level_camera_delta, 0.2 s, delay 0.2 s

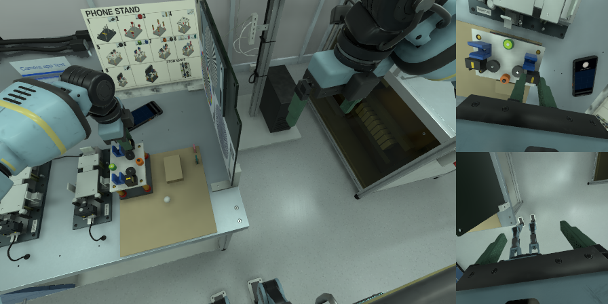R 188 307 267, 0 100 0, 95 0 30, 110. L -272 529 331, 0 100 0, -26 0 97, 25. Base. Camera 655, 3 87 50, 100 -4 0

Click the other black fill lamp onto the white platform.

R500500500 L500514500500500500491 B500500500
